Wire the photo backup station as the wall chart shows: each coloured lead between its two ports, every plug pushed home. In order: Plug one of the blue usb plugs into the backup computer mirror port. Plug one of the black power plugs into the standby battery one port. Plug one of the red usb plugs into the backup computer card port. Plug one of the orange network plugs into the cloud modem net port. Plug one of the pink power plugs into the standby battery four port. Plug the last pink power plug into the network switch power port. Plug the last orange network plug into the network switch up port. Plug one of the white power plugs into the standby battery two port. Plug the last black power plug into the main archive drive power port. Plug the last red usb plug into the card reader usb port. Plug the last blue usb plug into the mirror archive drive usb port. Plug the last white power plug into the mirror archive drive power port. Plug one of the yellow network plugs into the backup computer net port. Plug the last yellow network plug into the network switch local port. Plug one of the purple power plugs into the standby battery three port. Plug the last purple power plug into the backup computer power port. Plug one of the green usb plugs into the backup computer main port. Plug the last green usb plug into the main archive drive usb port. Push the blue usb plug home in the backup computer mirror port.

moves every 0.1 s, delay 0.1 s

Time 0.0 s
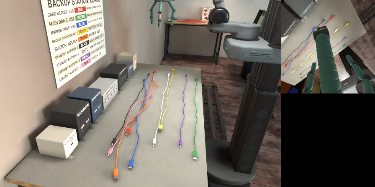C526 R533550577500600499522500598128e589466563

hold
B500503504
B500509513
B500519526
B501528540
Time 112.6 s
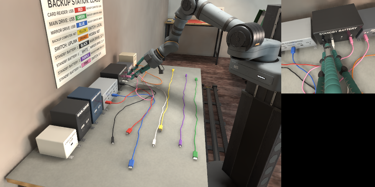C526 R489616534426567510478462590024e561516504

R494498452499481500500
R493499452499480500500
R493499453499481500500
R494499452500481500500
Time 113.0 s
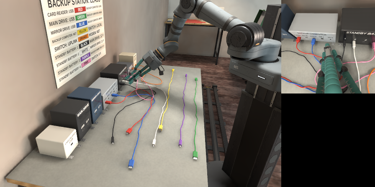C526 R486615513426567489454463581024e559514501

R494500452500481500500
R494500452499481500500
R494500454499481500500
R494500453500481500500
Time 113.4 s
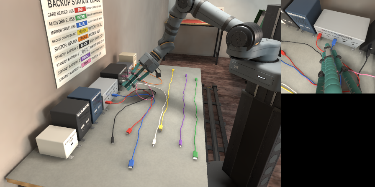C526 R484615492432567469433463565024e554513497

R495500453500481500500
R495500454500481500500e486505485
R495500456499482500500
R495500455499481500500
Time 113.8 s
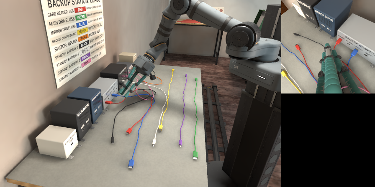C526 R481615472444567452418463543024e547514492

R495500457500481500500
R495501457500482500500
R496500456500482500500
R496502456500482500500
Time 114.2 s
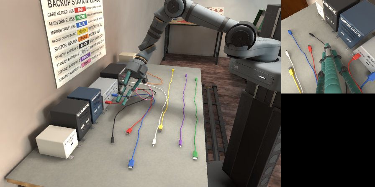C526 R479615453460567438409463519024e540517485

R495504456499482501500
R494508456499482501500
R495511455500483500500
R495513455500484500500
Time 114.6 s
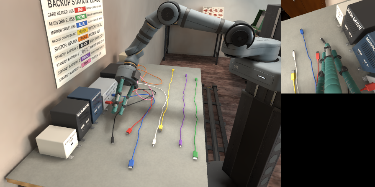C526 R477618433479567429407463493024e531523477

R495513457500485501500
R495511465500487501500
R496507475499491501500
R498504487499496501500
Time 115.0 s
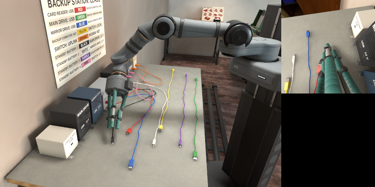C526 R475623416495567426411463472024e525535468

R499501495
R499500498500500500500
hold
hold
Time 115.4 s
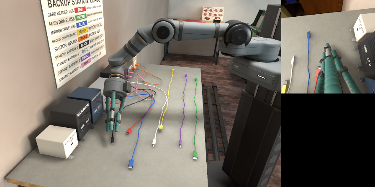C526 R475624413497567426412463470024e524539466

hold
R500509502
R500519504
R499521504
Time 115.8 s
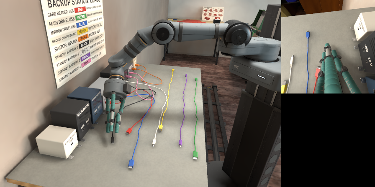C526 R475627414497567426412463470024e524540466

R499517503499501501500
R500513501
R500509500
R499505500
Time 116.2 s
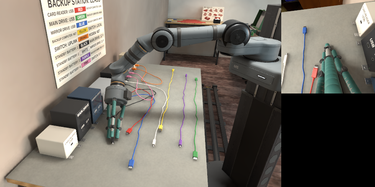C526 R475633415496566425412462471024e524548468

hold
hold
R500503500501500500490
R500504500501500500476
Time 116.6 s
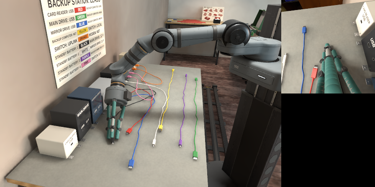C526 R475634415496566425412462471024e524549468

hold
hold
hold
hold
